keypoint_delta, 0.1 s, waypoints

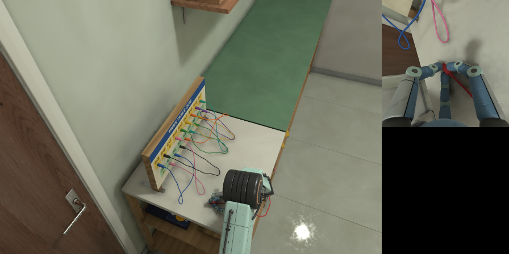R 31 1184 632, -76 64 11, 64 77 -9, 11, tips 0 -16 147, 13 4 145, -11 5 143. Base. Camera 1198, -4 73 68, 100 6 0

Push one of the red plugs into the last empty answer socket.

R500499502507509495494493498t500500500i488499495m510497495 B500501500
